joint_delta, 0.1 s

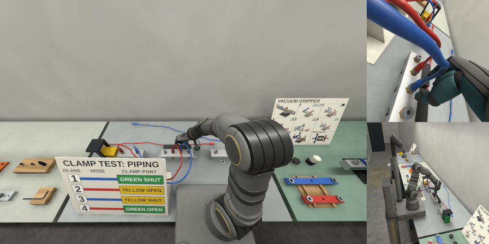R joints -26 10 -15 131 -118 -41 75, 363 167 97, -10 2 -99, 36 93 -2, 16, tips 13 19 104, 13 59 105, 5 36 62. Torso joints 581. Base. Camera 18 159 700, 66 0 -75, -1 -100 0

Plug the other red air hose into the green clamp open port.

R504496488462455469545499t500500500i500500500m500500500 B500500500
